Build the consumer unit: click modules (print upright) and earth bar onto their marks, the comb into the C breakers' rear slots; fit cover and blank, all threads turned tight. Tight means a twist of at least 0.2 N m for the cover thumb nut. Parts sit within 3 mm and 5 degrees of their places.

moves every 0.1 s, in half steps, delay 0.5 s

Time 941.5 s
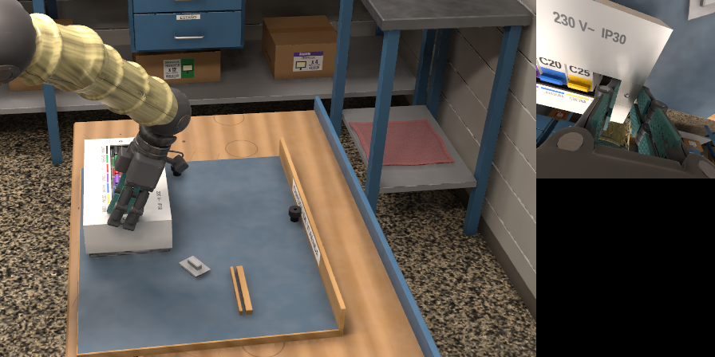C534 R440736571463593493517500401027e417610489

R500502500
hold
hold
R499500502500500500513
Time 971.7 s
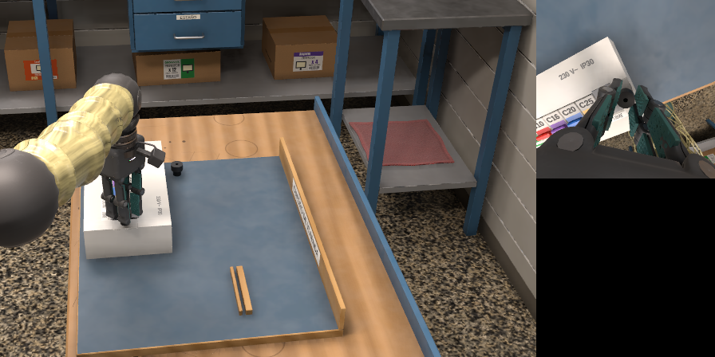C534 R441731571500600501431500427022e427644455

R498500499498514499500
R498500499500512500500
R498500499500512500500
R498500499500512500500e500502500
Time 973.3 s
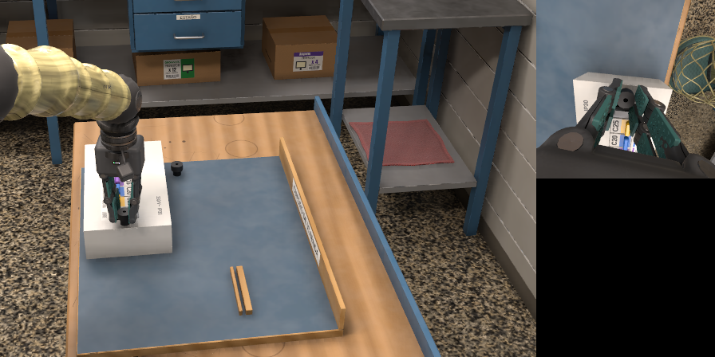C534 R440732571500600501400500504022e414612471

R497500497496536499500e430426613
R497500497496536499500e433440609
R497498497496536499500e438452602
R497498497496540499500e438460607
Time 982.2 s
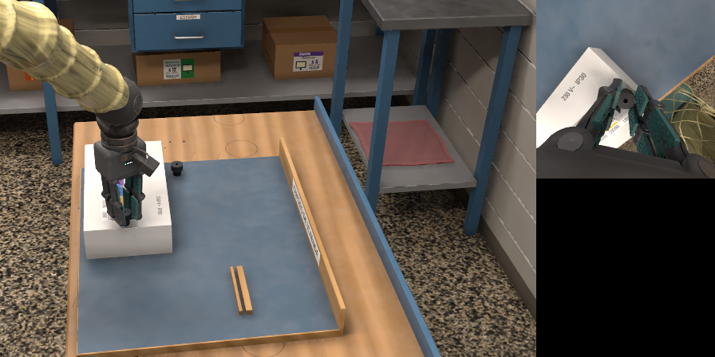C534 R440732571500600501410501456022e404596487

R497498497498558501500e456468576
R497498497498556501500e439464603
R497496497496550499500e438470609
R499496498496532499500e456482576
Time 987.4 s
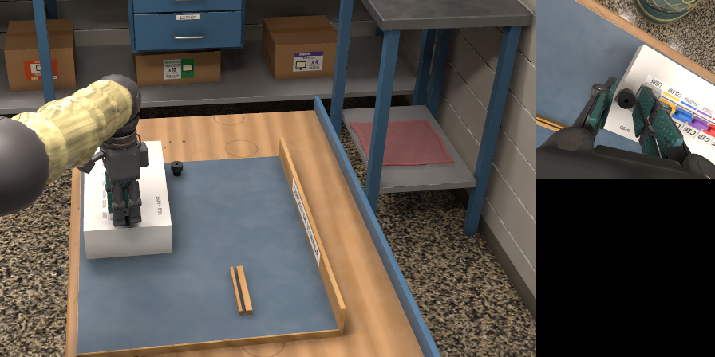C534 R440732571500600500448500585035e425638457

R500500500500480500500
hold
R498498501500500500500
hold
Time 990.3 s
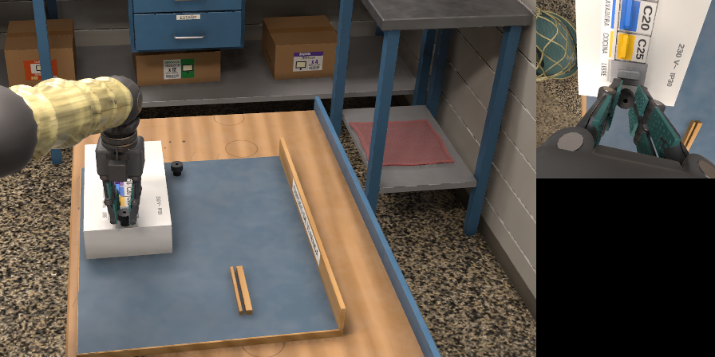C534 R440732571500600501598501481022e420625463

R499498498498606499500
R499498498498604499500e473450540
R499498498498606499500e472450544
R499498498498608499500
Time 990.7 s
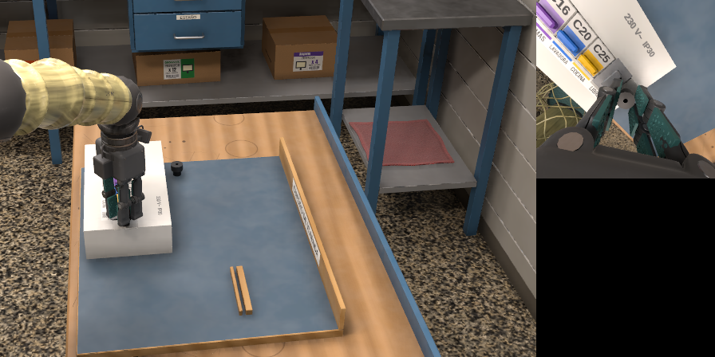C534 R441732571500600501555501416022e416616468

R499498498498606499500e464446556
R499498498498606499500
R499498498498606499500e459448565
R499498498498606499500
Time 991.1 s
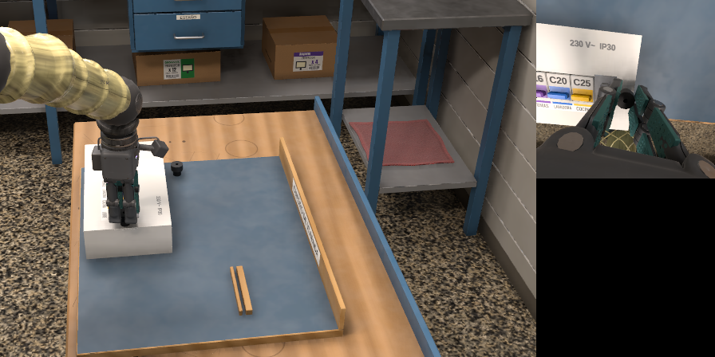C534 R440732571500600501478501402022e411606476

R499498498498606499500e455454574
R499498498498596499500
R499498498498576499500e464470558
R500500500500500500500
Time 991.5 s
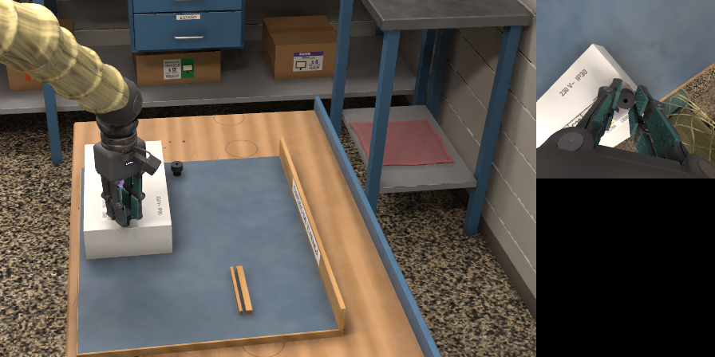C534 R440732571500600501414501449022e403595488

hold
hold
hold
hold
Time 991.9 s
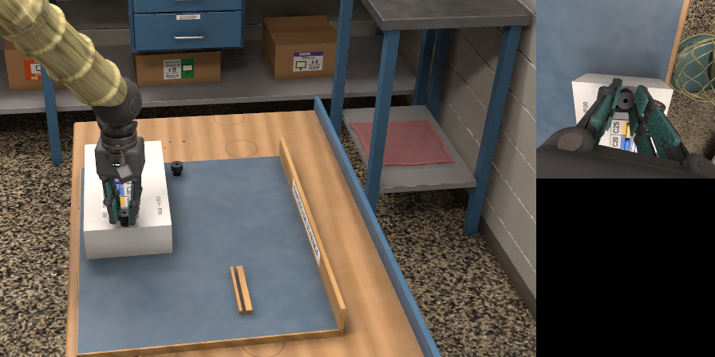C534 R440732571500600501403500524022e395587502

R500500500500498500490
R500500500500502500500
R500500500500506500500e490490518
R500500500500514500500e482486530
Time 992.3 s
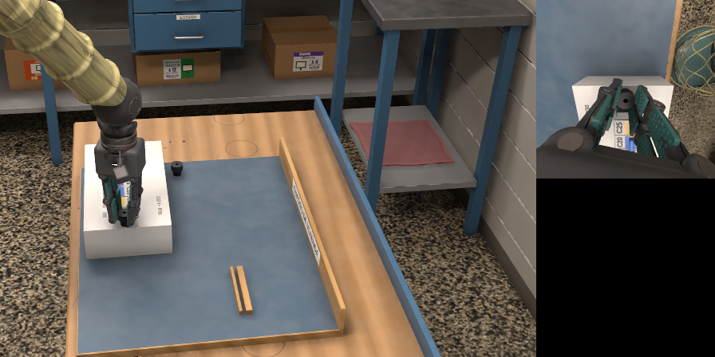C534 R441732571500600501401500513022e396588500

R500500500500498500500e505504491
Re512510481
hold
hold
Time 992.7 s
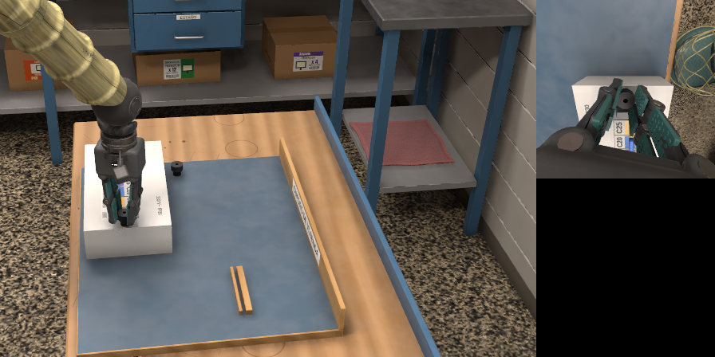C534 R441732571500600501401500513022e395588501

hold
R500500500500498500514
hold
hold
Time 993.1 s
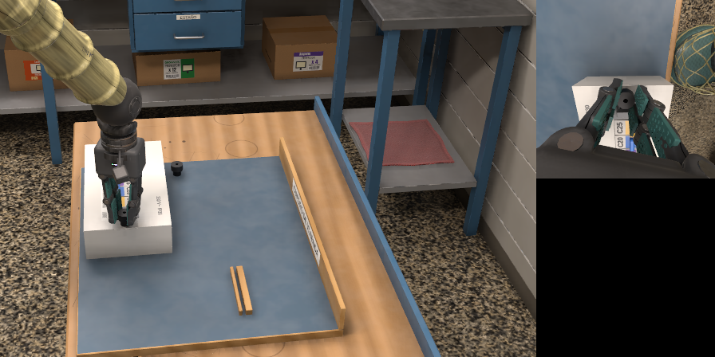C534 R441732571500600502401500513021e396588500

hold
R499494502
R499480502e481486509
R499472502500496500508e471480512
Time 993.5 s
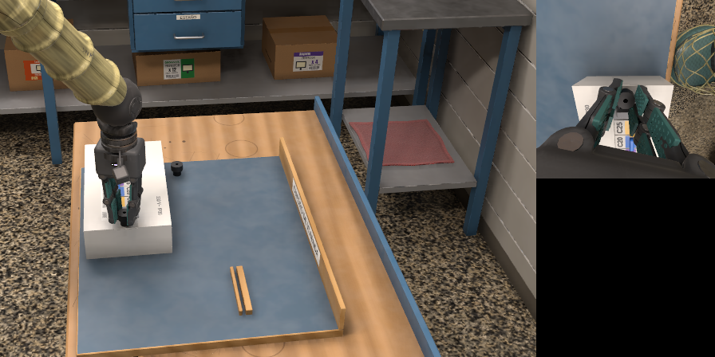C534 R441733571500600502401500513035e396588500

R500470506500488500500e484488499
R502478515500472500500e505504485
R508492523498452499500e527520479
R511500533498434499500e542534477
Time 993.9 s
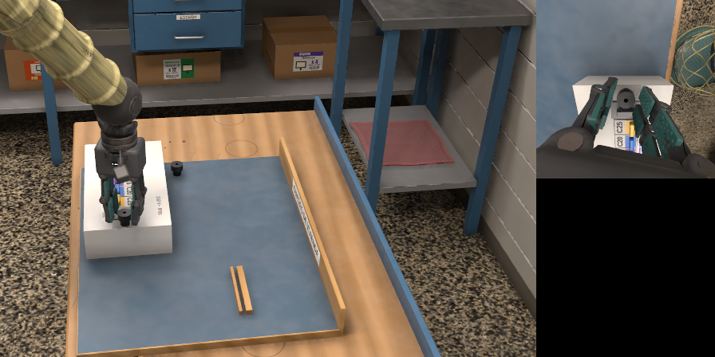C534 R441731571500600502401500512036e394587501

R511500541499420502500e549542477
R508500542499416502500e550546480
R509500540500416500500e549546484
R511500541502416501500e548546487
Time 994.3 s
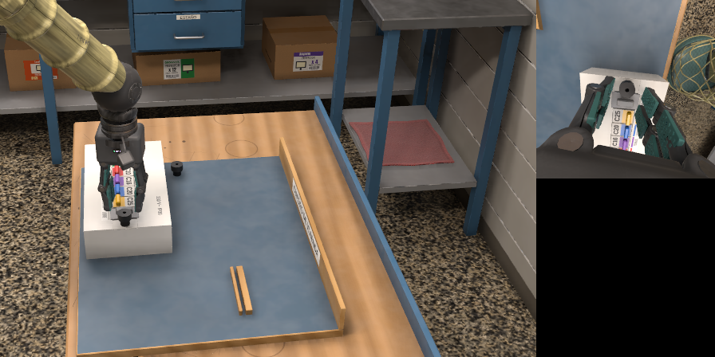C534 R442726575500600501401500484044e395587499

R510500543502416501500e546548493
R510500543500416500500e543548496
R510500543500414500500e541548502
R511500541500416500500e538544505
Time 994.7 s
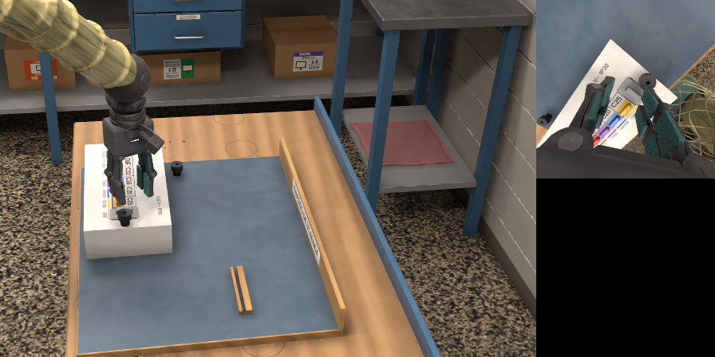C534 R444726583499600500425500434044e405597494

R511502541500416500500e535544509
R510502543502414501500e532544512
R510500543502414501500e529542513
R510498543500414500500e531542516
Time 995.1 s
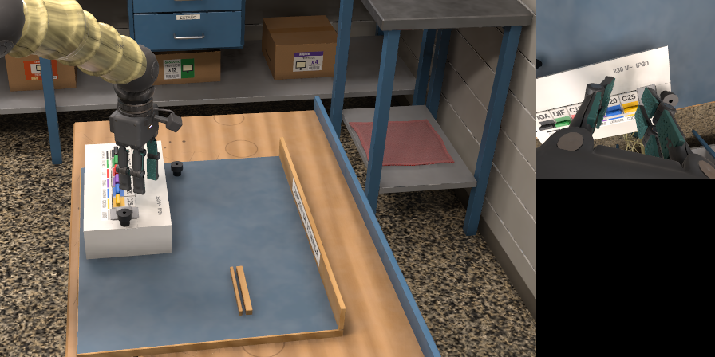C534 R446726592499600500481500402044e415607494

R509500540500416500500e528540517
R511502541500416500500e525540520
R510500543502414501500e523540522
R510500543502416501500e520536523
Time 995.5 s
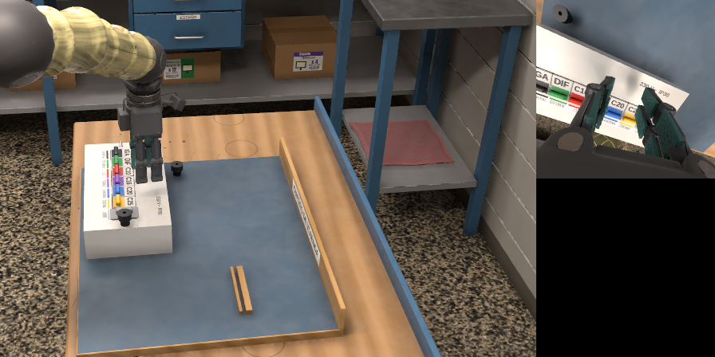C534 R449726601499600500544500410044e422617496

R509500540500416500500e520536525
R508500542500414500500e519536527
R510500543500414500500e518536529
R510500543500414500500e517534528
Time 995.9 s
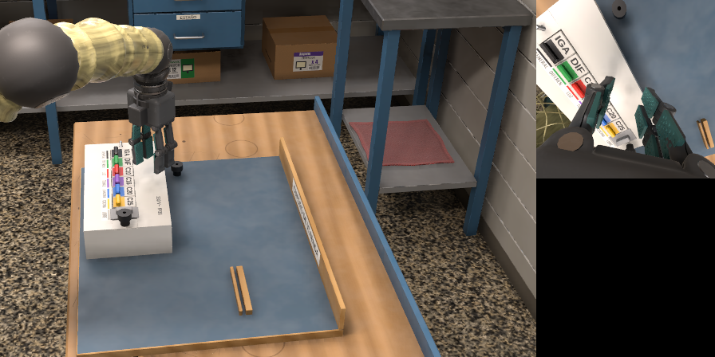C534 R451726610500600500590500456044e428626501

R510500543502414501500e515534527
R510500543502414501500e512534529
R509500540500416500500e510532528
R509502540500416500500e509530532
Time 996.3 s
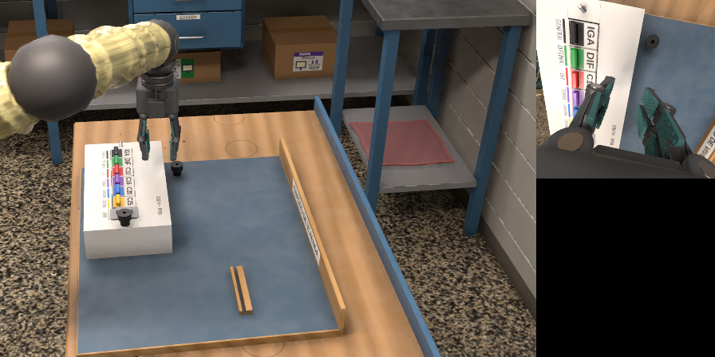C534 R453726619500600499598500519044e432634507

R510500543500414500500e509532534
R511508541500416500500e509534534
R509524538500422500500e509538534
R509540534502432501500e510540530
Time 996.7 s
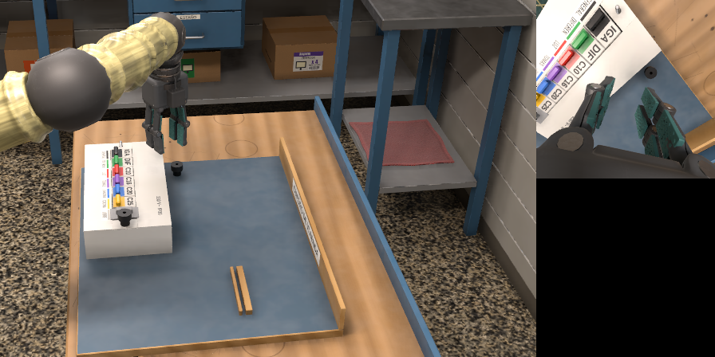C534 R456726629500600500566500575044e435641514

R505558525500448500500e509542526
R504560514500468500500e507536517
R500546506e506528508
R499526502502496501500
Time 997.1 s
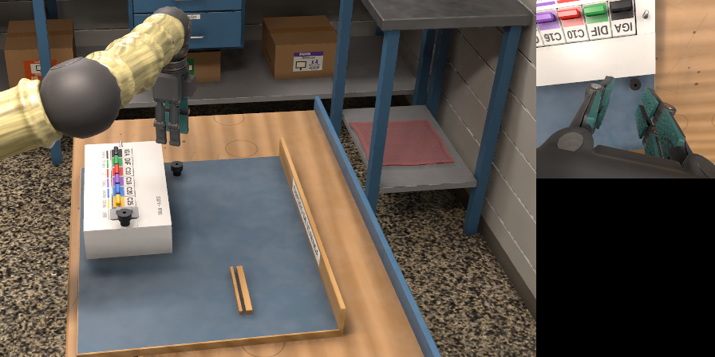C534 R458728637500600499510501600044e437649522

hold
R498502499501500498500
hold
hold
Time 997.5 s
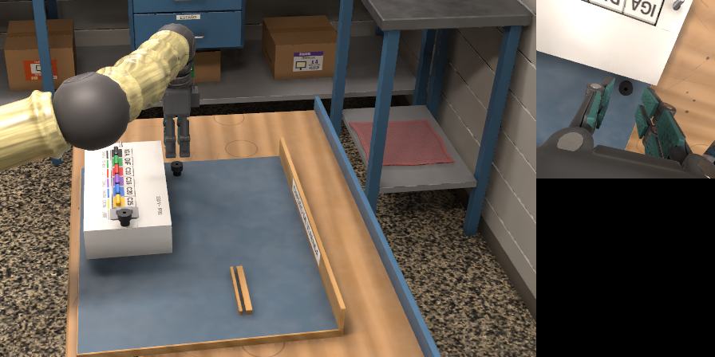C534 R459740641499600499483501599044e439657526

R498506499
R498516499500502500500
R498526499
R496532499
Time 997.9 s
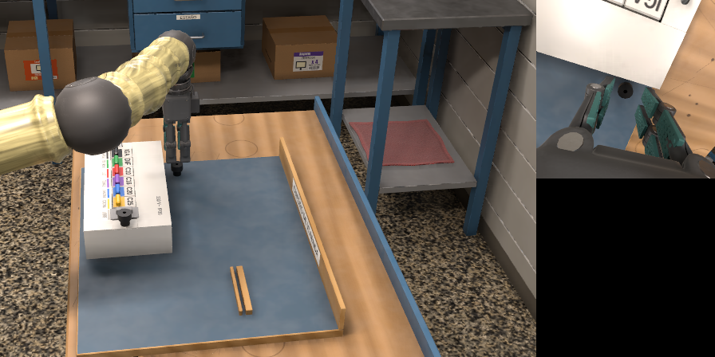C534 R459742641500600500482500598044e439657526

R498526499
R500516500
hold
hold
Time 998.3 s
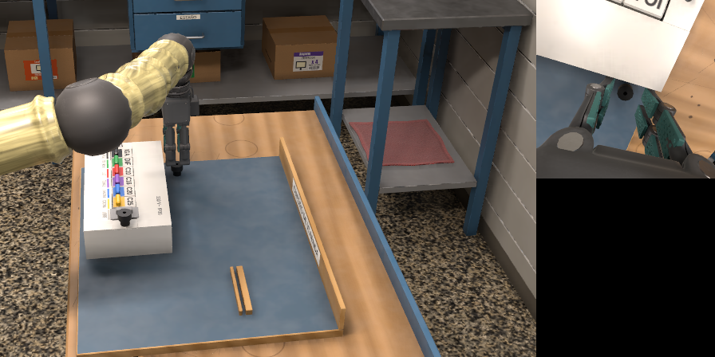C534 R459745641500600500483500599044e439658526

R498498501500500500469
hold
hold
hold
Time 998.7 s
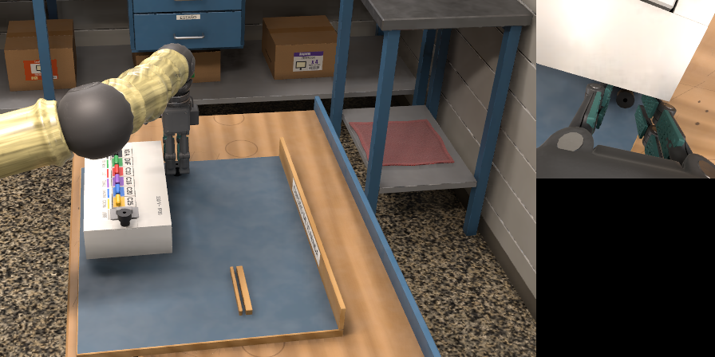C534 R459749641500600500483500599044e440660527

R500502500
hold
hold
R500500500
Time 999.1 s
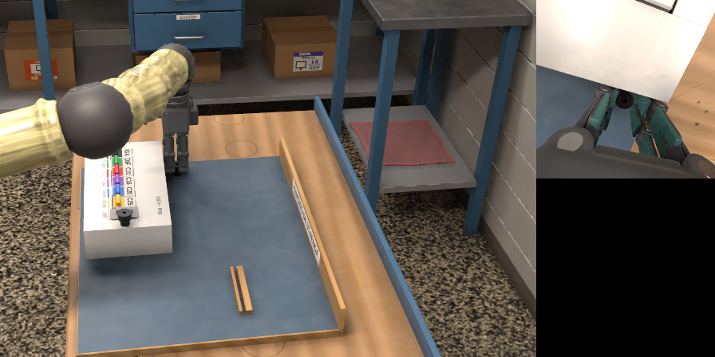C534 R458749641500600500483500599022e439660527

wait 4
R500502500
hold
hold
R500488500e501500496
R500470500e499492496
R498442499e494472492
R494418498500494500500e491460489
R482412499500478500500e491460487
R470420497500460500500e492466485
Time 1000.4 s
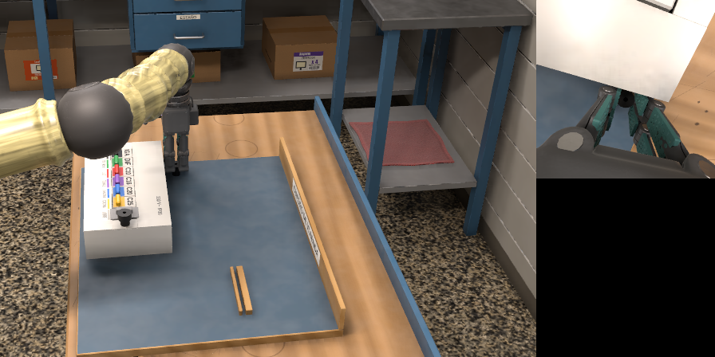C534 R458748641500600500483500599022e440660526

R456444495500442500500e496480486
R443466495498426501500e500494487
R437486495498418501500e503502490
R437496495499416502500e503506489
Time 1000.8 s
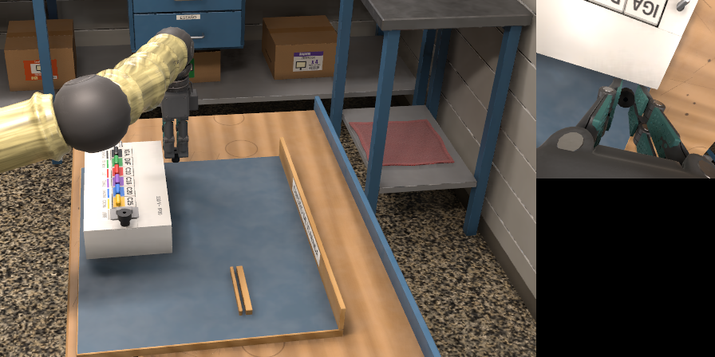C534 R457732641500600500476500597022e438653524

R437502493499416502500e505512491
R437500493499420502500e504512493
R447500494499432502500e504508495
R459502496499446502500e502508499
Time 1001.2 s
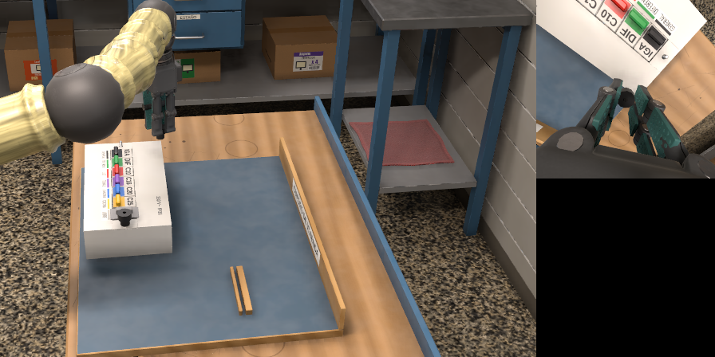C534 R445724640501600500430501571022e438650521

R473508498500466500500e502508501
R485512500500482500500
R496508501
hold
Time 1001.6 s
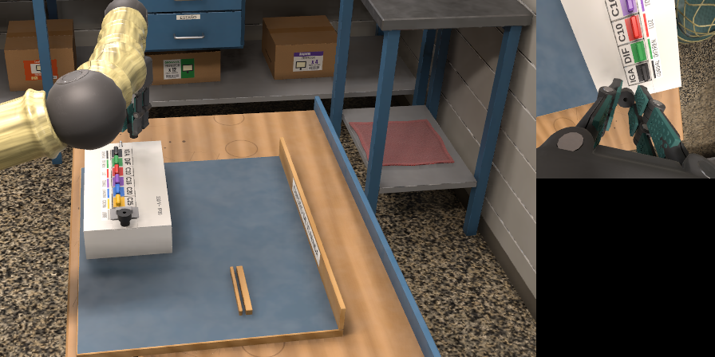C534 R433724638500600500403500526022e438652519

hold
R498500499
R499500502
R502502509
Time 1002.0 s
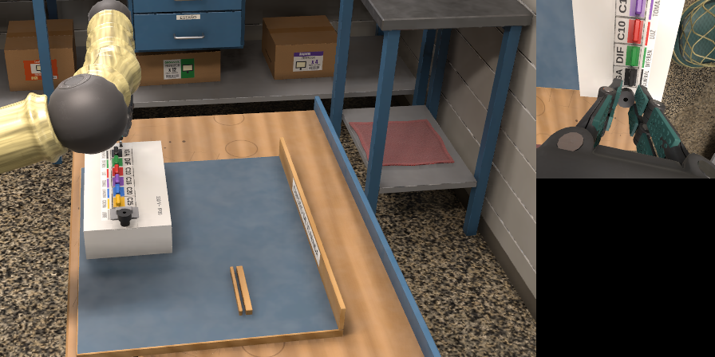C534 R428726638500600500400500503022e439653519

R502504515
R500508515
R499508510
R499508504
R499508502
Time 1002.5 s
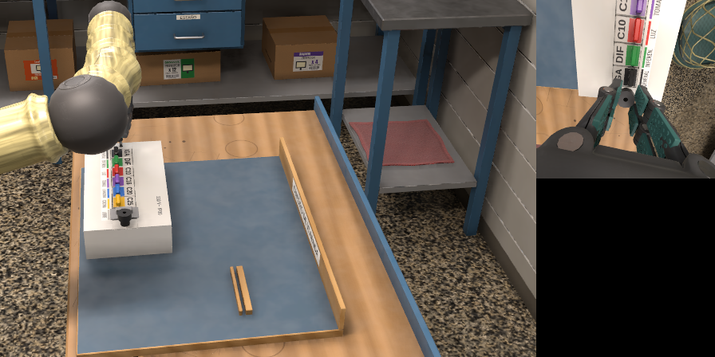C534 R428726639500600500400500503022e439653520

R500510500
R500512500
R498512499
R498510499
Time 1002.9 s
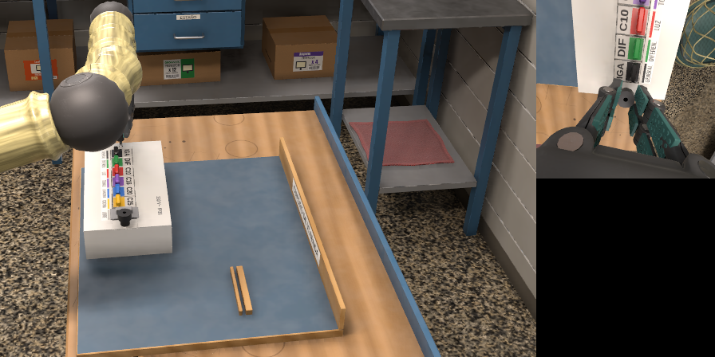C534 R429728641500600500400500503022e439654522

R500506500
R498504499e503512503
Re504512501
hold
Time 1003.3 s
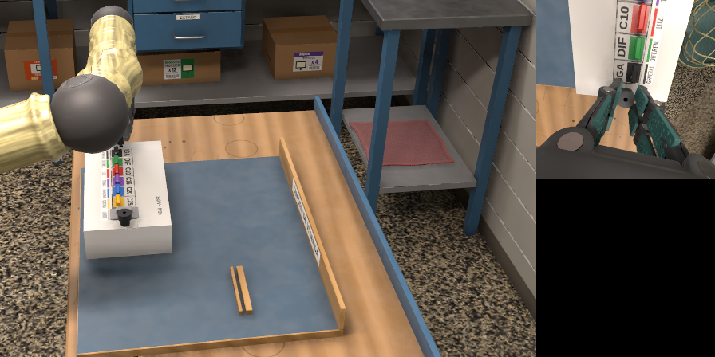C534 R429730641500600500400500503022e439655522

hold
hold
R498502501500520500500
R498502501500546500500
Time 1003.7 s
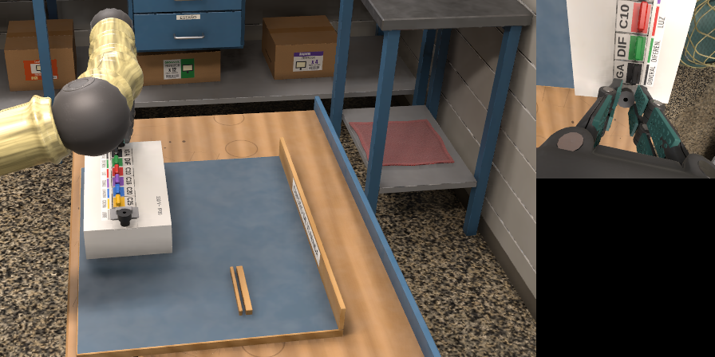C534 R429731641500600500400500503022e439656522

R498502499500572500500e495484503
R498504499500592500500
R498504499500604500500e493478504
R498504499500606500500
R498504499500606500500e490474505
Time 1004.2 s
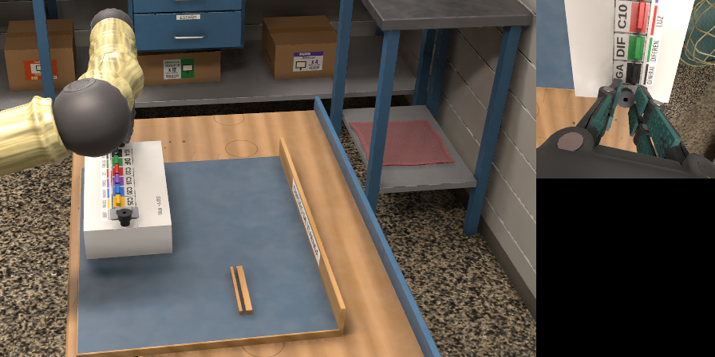C534 R429731641500600500401500514022e439655523

R498504499501604498500e490476505
R498504501501604498500
R498504501500606500500e487470509
R498504501500606500500
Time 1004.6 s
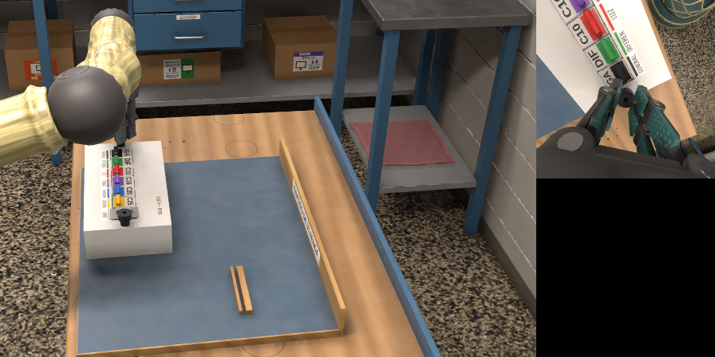C534 R429731641500600500433500574022e437649524

R498504499500604500500e486470510
R498504499500604500500
R498504499500604500500e483468514
R498504501498604499500e481468513
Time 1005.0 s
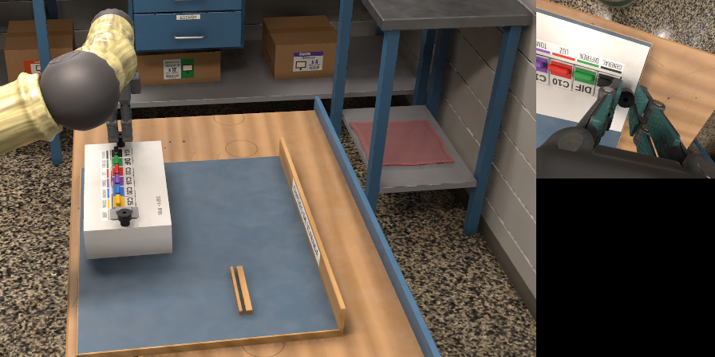C534 R429731641500600500506500600022e434643525

R498504501498604499500
R498504499499604498500e476460518
R498504499499606498500
R500504500500604500500e473460519
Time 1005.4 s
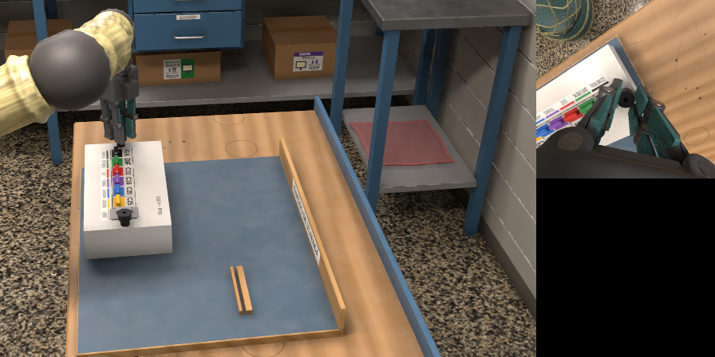C534 R429731641500600501575500566022e431636527

R500504500500604500500e471462520
R500504500499604498500e468458524
R500504500499604498500
R500504500500604500500e460456530
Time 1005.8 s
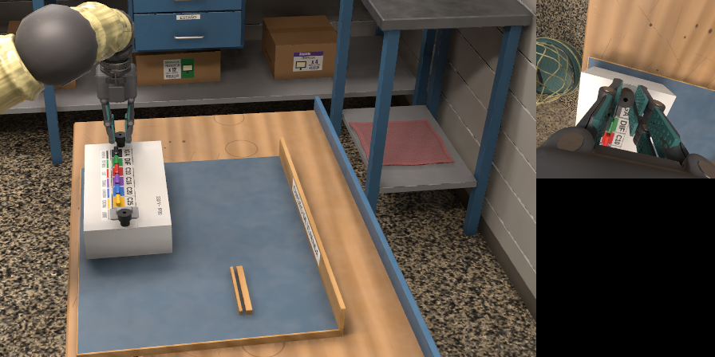C534 R429731641500600500599500483022e426627530

R500502500499604498500e457458531
R500502500499606498500
R500502500500604500500e451456537
R500502500498604499500e448458541
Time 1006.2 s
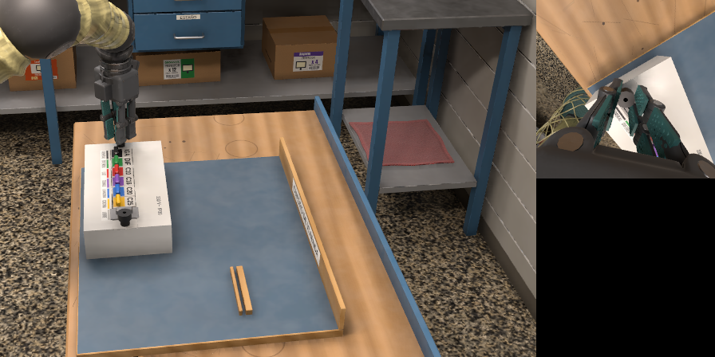C534 R429731641500600500566501425022e419618535

R500502500499604498500e445462542
R498502499499602498500
R500502500498604499500
R498502499498604499500e437470550
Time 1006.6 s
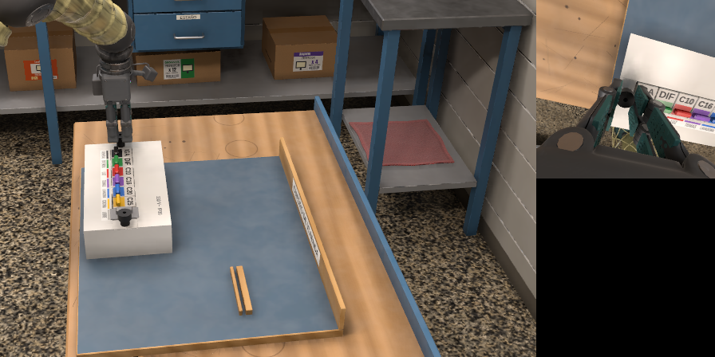C534 R429731641499600501492501400022e409609541

R499502498499604498500
R499502498498602499500e436478554
R499502498496600499500
R498502499496582499500e429486562
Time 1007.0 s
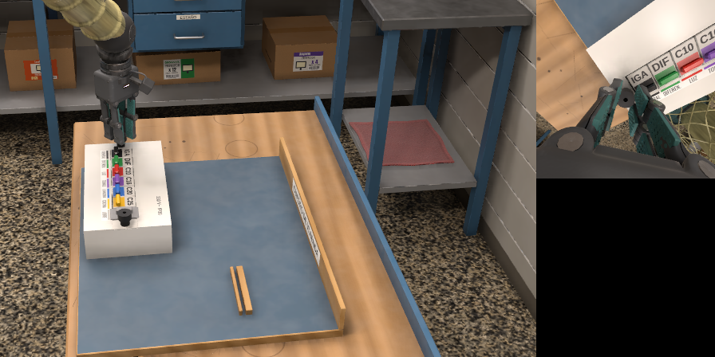C534 R429731641499600501418500443022e397601551

R498502499498556499500
R498502499498528499500e463496531
hold
R499502498498500499500
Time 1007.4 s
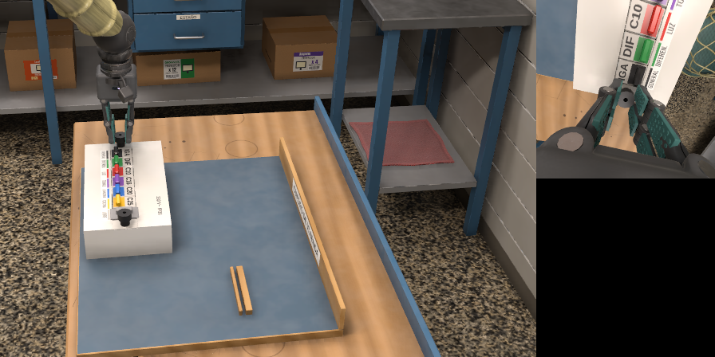C534 R429731641499600501402499518022e383596561

hold
R500500500500500500500
hold
hold
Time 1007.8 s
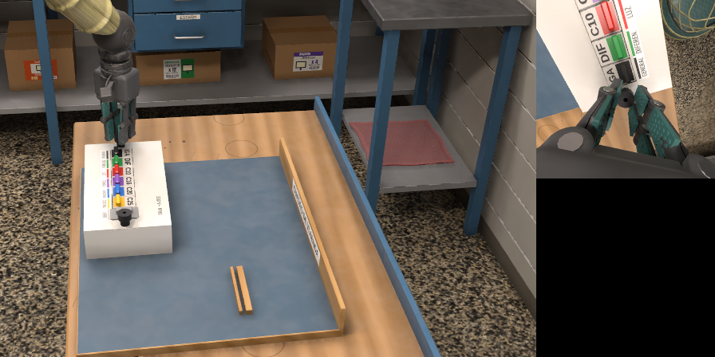C534 R429731641499600501410499543022e376594568

hold
R500500500498478499513
R498502499498452499500
R499502498500428500500e544506465
R500502500500408500500
R502500501500398500500e564518448
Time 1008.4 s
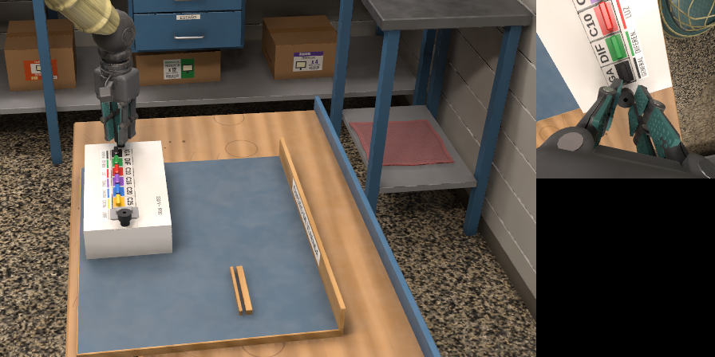C534 R429731641500600501410499543022e375594568

R500500500500396500500
R500500500499398502500e566524449
R498498499499398502500
R500500500500398500500e562534454
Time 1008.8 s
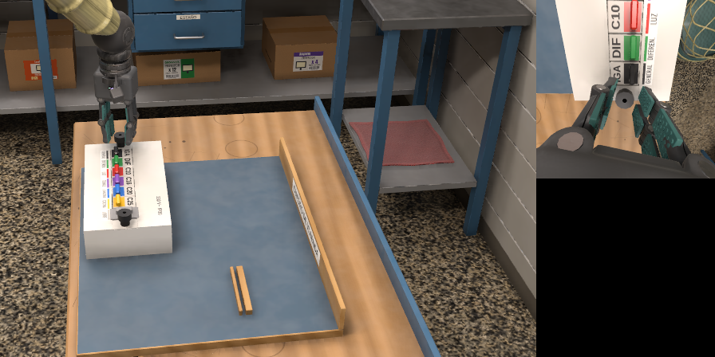C534 R429732641500600500401500483035e384596561

R499502502500398500500
R500500500499398502500e556540459
R500500500499398502500
R500500500499396502500e551544463
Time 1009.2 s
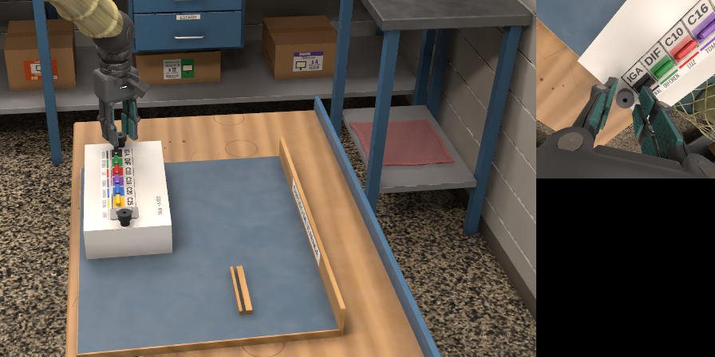C534 R429731641500600500435500424035e398601550

R498500501499398502500
R499500502500396500500e545546468
R499500502500396500500
R500500500499396502500e540546472
